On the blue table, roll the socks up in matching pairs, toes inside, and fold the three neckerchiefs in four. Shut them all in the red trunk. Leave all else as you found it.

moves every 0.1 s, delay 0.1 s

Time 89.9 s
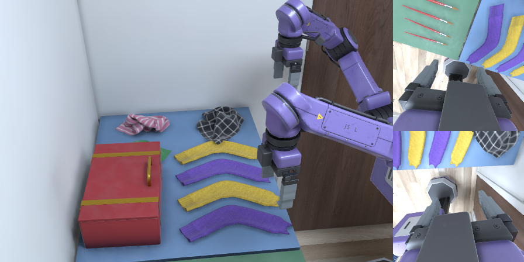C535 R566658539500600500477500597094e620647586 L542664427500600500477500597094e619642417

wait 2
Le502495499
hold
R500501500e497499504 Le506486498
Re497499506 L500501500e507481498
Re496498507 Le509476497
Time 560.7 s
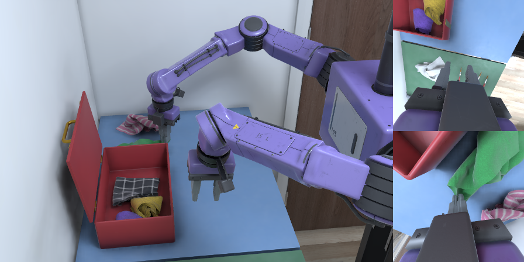C535 R472710543499600500409499542002e545631576 L503672432489598515599510510039e570608367

R520457500501495503500 L511506511509501496500
R520456501502495503500 L511506510510501496500
R520457501502494503500 L512506511510500496500
R520457501502494503500 L511506511510500496500
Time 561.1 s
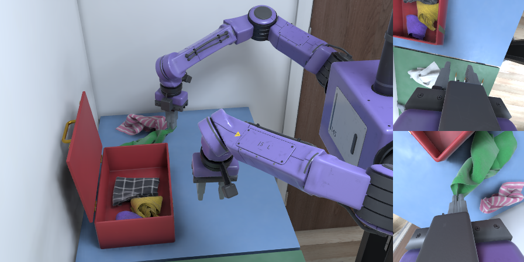C535 R479695543495600502407495537002e553623583 L507674436493596526599504510039e570611364

R520457500501494503500e522488515 L511506511510500496500
R521456497501493504500e522489514 L511506512510501498500
R523454493501492504500e521489512 L511507514510501499500
R524453490501491504500e520488510 L510507516510500500500
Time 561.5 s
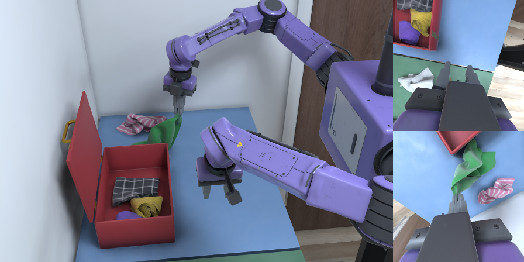C535 R486681543491600502405490530002e561619588 L510676440496593536600500510039e571615361

R525453489501491503500e519488508 L510508517509500501500
R525453489501491503500 L510507517509500501500
R524456489501491503500 L510507516509500501500
R517467492501493502500 L507505511
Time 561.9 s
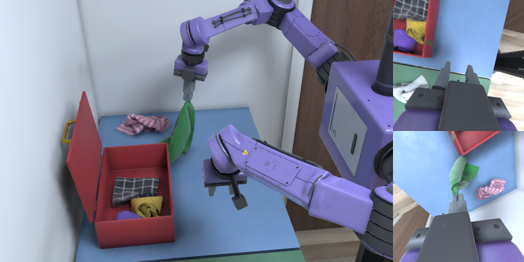C535 R493666539486599502403486520002e567615590 L513678445495589545600500510039e572618359

hold
R504493498 L501501502502500500500
L500501501
hold
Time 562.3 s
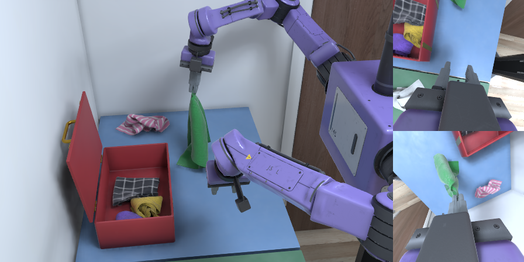C535 R496661538486599503402485517002e568614590 L514679447495588548599500510039e572619358

hold
hold
hold
hold
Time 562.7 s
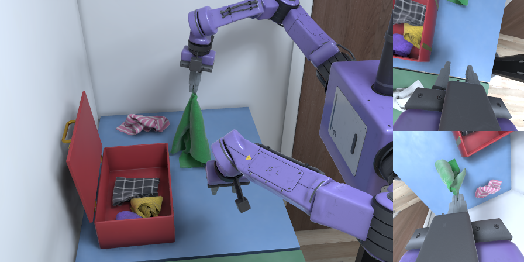C535 R496661538486599503402485517002e568614590 L514679447495587548600500510039e572619358

hold
hold
hold
hold
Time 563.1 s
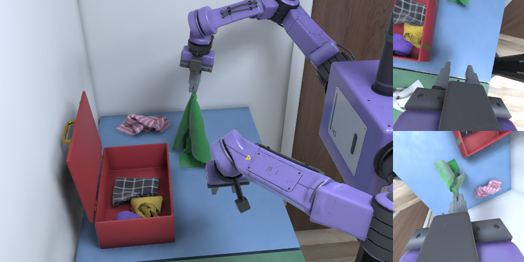C535 R496661538486599502402485517002e568614590 L514679447495587548600500510039e572619358

hold
hold
hold
hold
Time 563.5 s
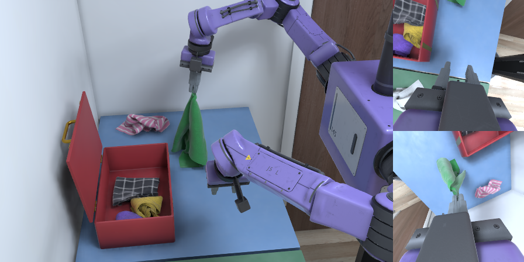C535 R496661538486599502402485517002e568614590 L514679447495587548600500510039e572619358

hold
hold
hold
hold
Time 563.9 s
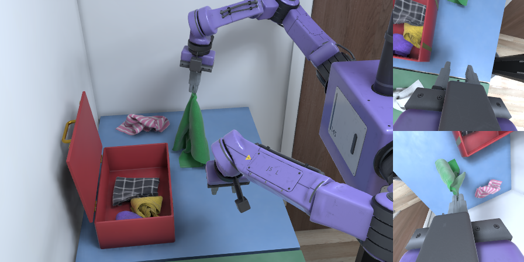C535 R496661538486599502402485517002e568614590 L514679447495587548600500510039e572619358

hold
hold
hold
hold
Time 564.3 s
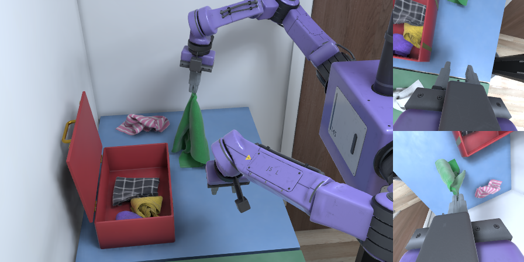C535 R496661538486599503402485517002e568614590 L514679447495587548600500510039e572619358

hold
hold
hold
hold
hold
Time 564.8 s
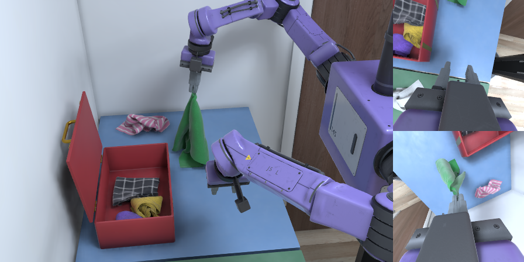C535 R496661538486599503402485517002e568614590 L514679447495587548600500510039e572619358

hold
hold
hold
hold
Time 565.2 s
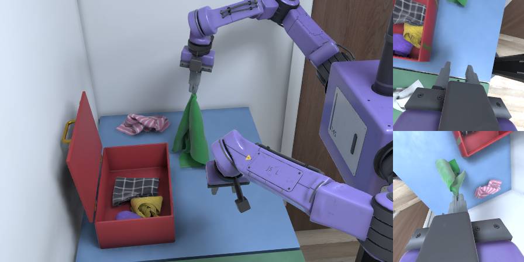C535 R496661538486599502402485517002e568614590 L514679447495587548600500510039e572619358

hold
R506497493 L504504500499499500500
R513494485 L507508501497498500500
R518491479500501500500 L511511501496497500500
R521490477 L512512501496497500497
R521490476500501499500 L512512501496497500500
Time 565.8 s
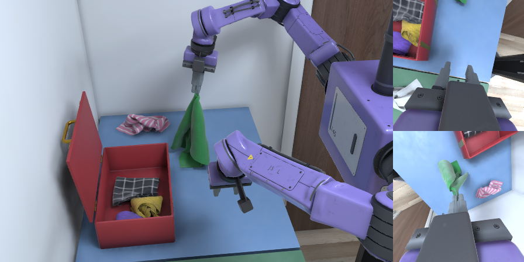C535 R500660534485599503403485517002e569611589 L516682447494589546599500512039e572618358

R521492476 L511513501496497499497e499499501
R519495477500501498500e499491493 L510513505496497499500
R518499477500502498500e497493493 L509513509495497499500
R517501478499502498500 L508513512495497499500
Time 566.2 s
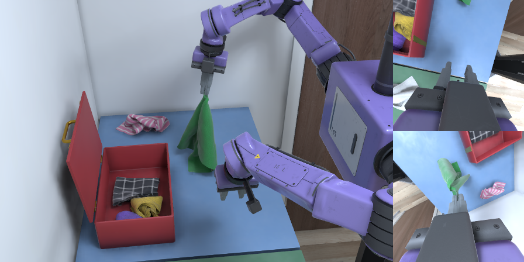C535 R506657526487599503403486518002e569608587 L520686448494591542599500515035e571617359

R516502478499502498500 L507513514495497499497
R516503479499502498500 L506513514495497499500
R516503479499502498500 L506512513495497499500
R512502485 L505509509
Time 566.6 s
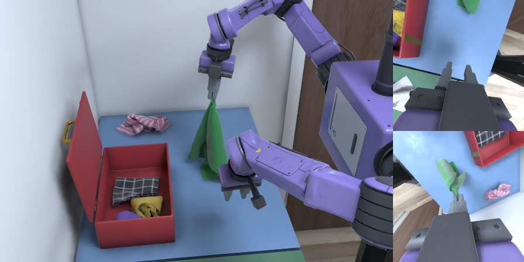C535 R511658519489599503403489521002e568605584 L522690452493593536598500519032e567614365

hold
hold
R501500499
hold
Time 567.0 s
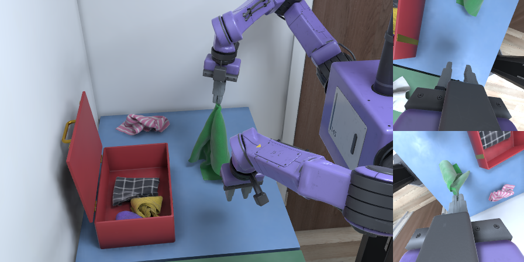C535 R514658516490599502403489522002e568605583 L523692454493594534598500520032e566613367

hold
hold
hold
hold
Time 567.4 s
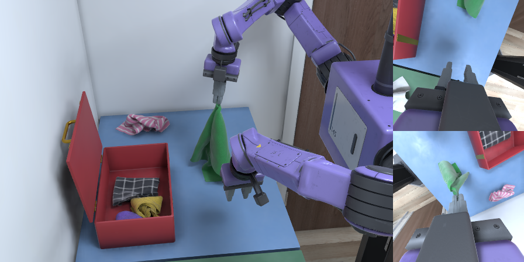C535 R514658516490599502403489522002e568605583 L523692454493594534598500520032e566613367

hold
hold
hold
hold
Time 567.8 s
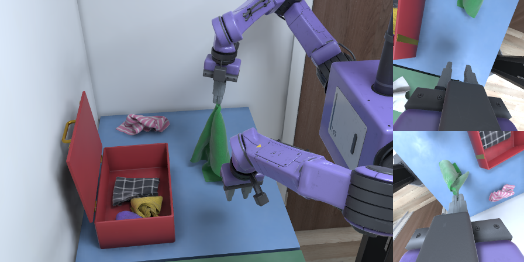C535 R514658516490599502403489522002e568605583 L523692454493594534598500520032e566613367

hold
hold
hold
hold
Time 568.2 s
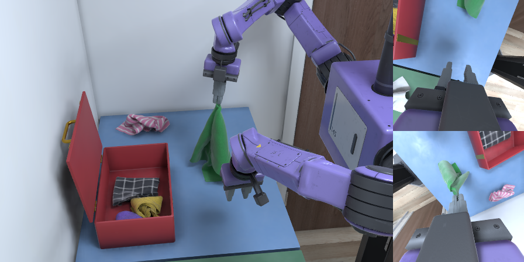C535 R514658516490599502403489522002e568605583 L523692454493594534598500520032e566613367

hold
hold
hold
hold
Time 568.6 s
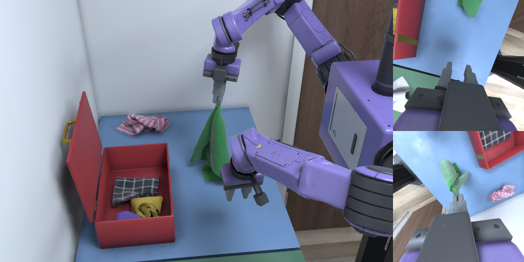C535 R514658516490599502403489522002e568605583 L523692454493594534598500520032e566613367

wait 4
R499509502500498499500 L501502506497499500500
R499519505500496499500 L502505512495498499500
R498528507500495498500 L503507518493497499500
R497530509500494498500 L503508521493497498500
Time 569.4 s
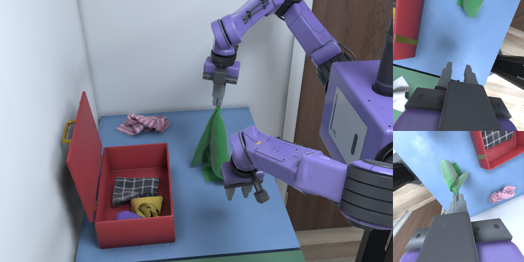C535 R513663517491600502402490519002e567607585 L524693457493595530598500522032e564610371

R497528512500494498500 L503507521493497498500
R498525513500493499500 L503508520494497498500
R498523516500493499500e501521514 L503507519494497499500e487494530
R497522518500494499500 L502508520495498499500e487496529
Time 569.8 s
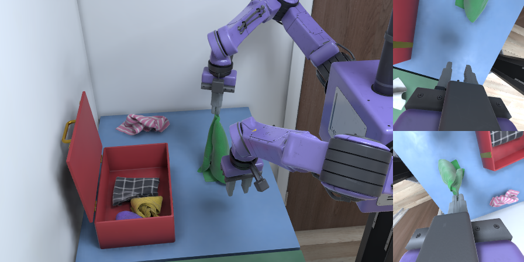C535 R512671521492600501401492512002e567612588 L524695463494597522597500525032e559606382

R497521519500494498500 L502508520495498499500e488497529
R497521519500494498500 L502508520495498499500e489496530
R497521518500494499500 L502508520495498499500e490497531
R498521518500494499500 L503507520495498499500e491498531
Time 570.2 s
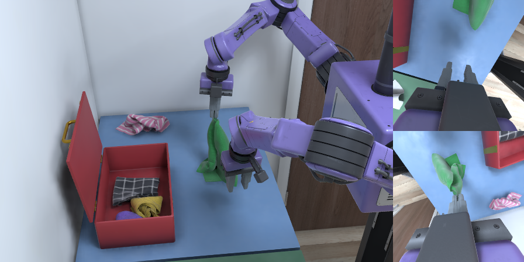C535 R511678527494600501400494505002e567618592 L525698470495598517596500527032e555605391

R497521518500493499500 L502508519494497498500
R497522518500492498500 L502509519494497498500
R497522518500492498500 L501509518494497498500
R497523518500492497500 L502510518494498498500
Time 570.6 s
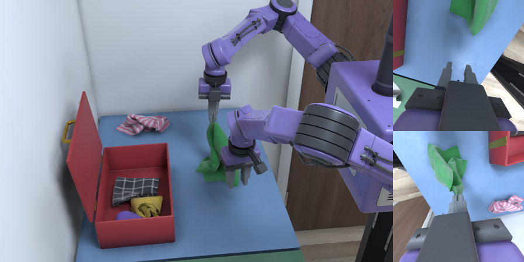C535 R510685533496600500400496497002e569623595 L526701476497599510595500530032e553605401

R497523518500492497500 L502509518495498498500
R497522519500492498500 L502509518495498498500
R497522519500492498500 L501509518494498499500
R497521518501493498500 L501509517494498499500
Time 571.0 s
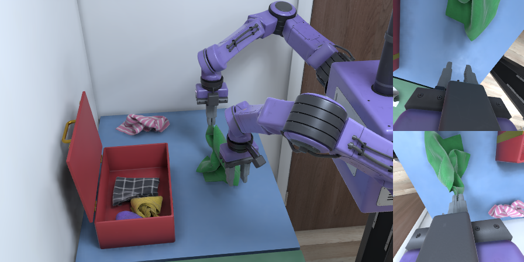C535 R509692539499600500401499488002e570627597 L526704481499600504595500532032e551606411

R498516513 L502507512
L501504507498499499500
R500503502500499500500
hold
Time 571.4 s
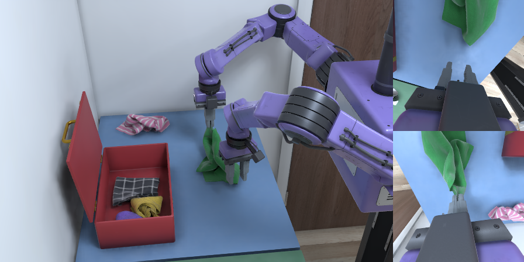C535 R509696542500600500401500484002e570629598 L526706485500600500594500534032e550607416

hold
hold
hold
hold
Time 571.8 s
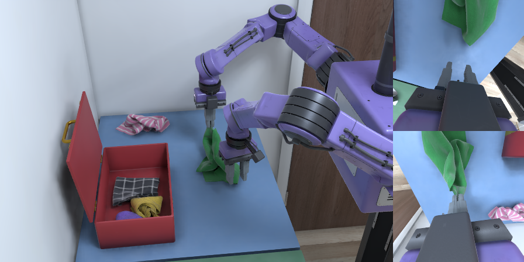C535 R509696542500600500401500484002e570629598 L526706485500600500594500534032e550608417

Re499488496
Re500478493
Re500469489
Re500468487
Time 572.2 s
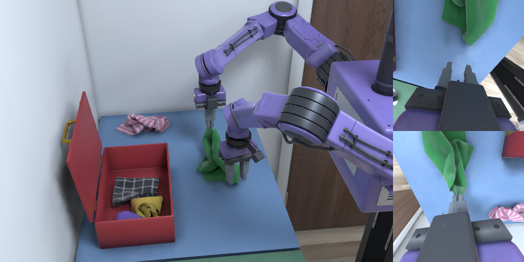C535 R509696542500600500401500484002e570624596 L526706485500600500594500534032e550607417

R500499500e501465485
Re501465483
hold
hold
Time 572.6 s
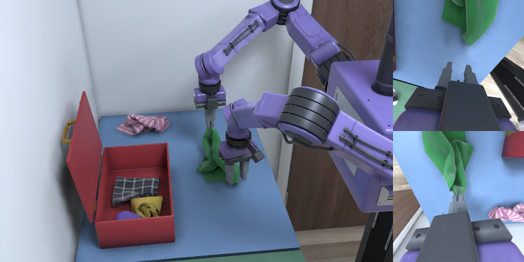C535 R509696542500600500401500484002e571614592 L526706485500600500594500534032e550607417

hold
hold
hold
hold
L500503507500506500500
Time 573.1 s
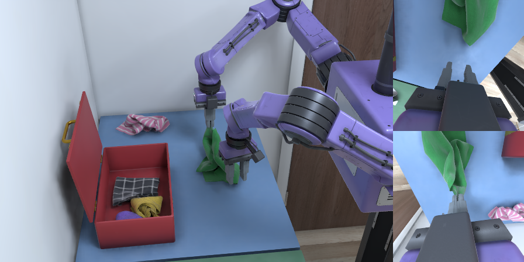C535 R509696542500600500401500484002e571613591 L526706485500600500594500534032e550607417

L500507515500512500497e493513508
L500510521500518500500
L500511524500519500500
L500510524500520500500
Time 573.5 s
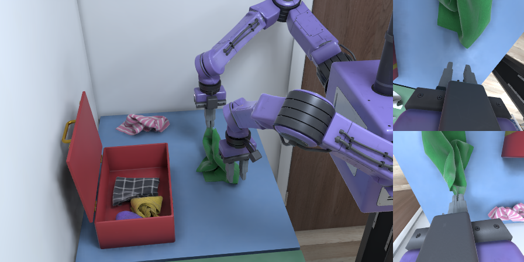C535 R509696542500600500401500484002e571613591 L526708489500600500598500522029e548612420

L500510525501520500500
L500510524501520500500
L499511524501520501497
L499510524500520501500
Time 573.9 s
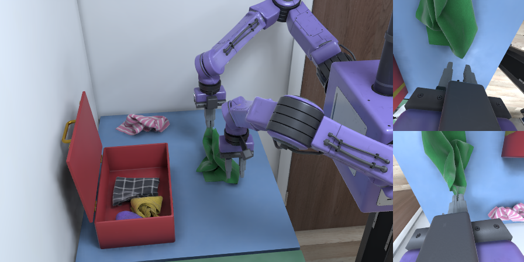C535 R509696542500600500401500484002e571613591 L526710496501600500600499502029e546616424

L500510523500519500500e496521517
L500507517500514500500
hold
hold
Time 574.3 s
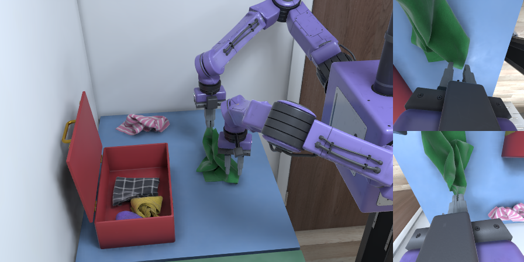C535 R509696542500600500401500484002e571613591 L526714503500600500598500480026e545623430

hold
hold
L500505500
L500510501
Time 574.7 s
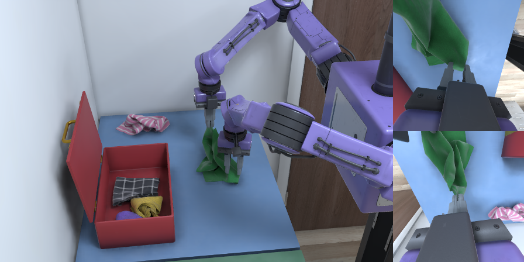C535 R509696542500600500401500484002e571613591 L526714504500600500598500479026e545623430

L499514501
L499515501
L499516500
L499515500
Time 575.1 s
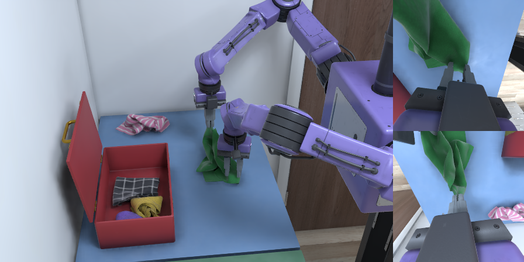C535 R509696542500600500401500484002e571613591 L526718504500600500598500479026e545626432

L499511500
hold
hold
L500501500
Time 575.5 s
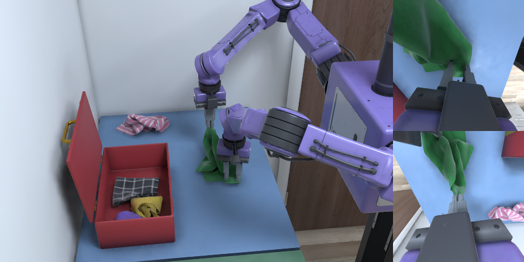C535 R509696542500600500401500484002e571613591 L525721504500600500598500479026e544627432

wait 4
L500501500
hold
L500502500
L500502500500500500494
hold
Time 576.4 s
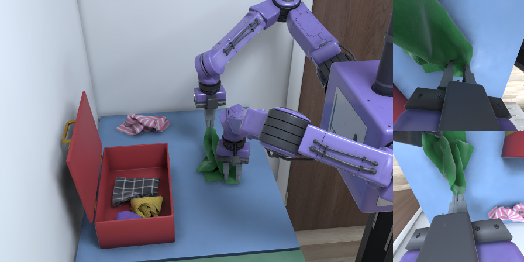C535 R509696542500600500401500484002e571613591 L525722504500600500598500479026e544628433

hold
hold
L500502500500500500496
hold
hold
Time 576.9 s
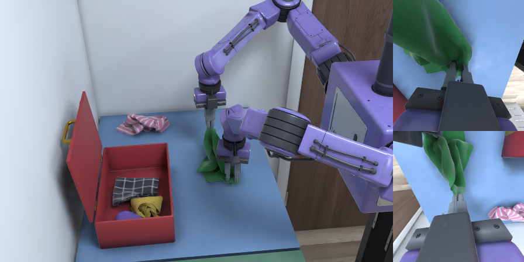C535 R509696542500600500401500484002e571613591 L525722505500600500598500479017e544628433

L501502499
L501502499500500500495
hold
hold
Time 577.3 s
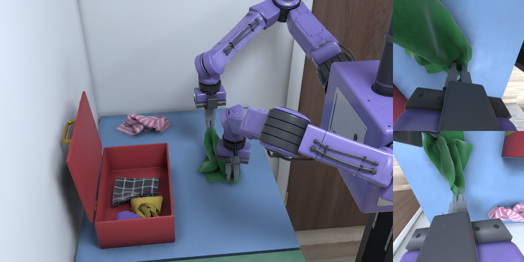C535 R509696542500600500401500484002e571613591 L526722505500600500598501479012e544628433

hold
L500502499500501500497
L500502500499501500497
hold
hold
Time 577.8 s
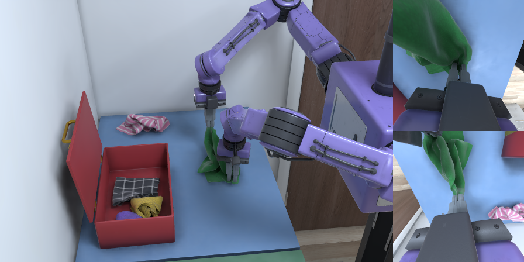C535 R509696542500600500401500484002e571613591 L525722505499600500598501479009e544628433

L501502499500500499500
hold
hold
hold
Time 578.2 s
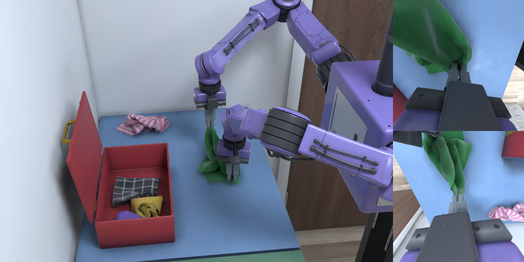C535 R509696542500600500401500484002e571613591 L525722505500600500598500479009e544628433

L500502500500500500495
hold
hold
hold
